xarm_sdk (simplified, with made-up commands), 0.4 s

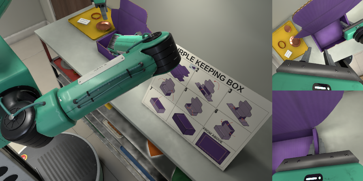R 649 -57 27, 61 2 -79, 2 -100 0, 9. L 608 137 214, 15 0 -99, -62 -78 -10, 44. Base. Camera 87 -659 802, 42 46 -78, 74 -67 0
right.set_servo_cartesian([649.2, -57.1, 27.4, -179.6, -37.4, 1.1])
right.set_gripper_position(72)
left.set_servo_cartesian([608.0, 136.9, 214.4, -174.5, -6.9, -39.4])
left.set_gripper_position(344)
base.move(0.0, 0.0, 0.0)

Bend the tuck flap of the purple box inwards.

right.set_servo_cartesian([648.1, -57.4, 21.3, -179.7, -39.1, 1.2])
right.set_gripper_position(60)
left.set_servo_cartesian([659.7, 109.8, 275.6, -180.9, 0.2, -67.0])
